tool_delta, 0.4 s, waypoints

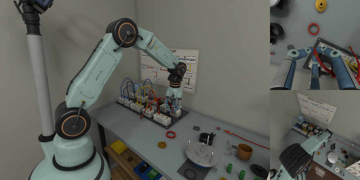R 200 434 732, -4 100 1, -62 -3 78, 7, tips 0 -11 146, 10 6 146, -10 6 146. Base. Camera 590, -2 38 93, 100 5 0

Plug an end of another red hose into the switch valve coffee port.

R479554529468502497503t500519489i475488482m525485481
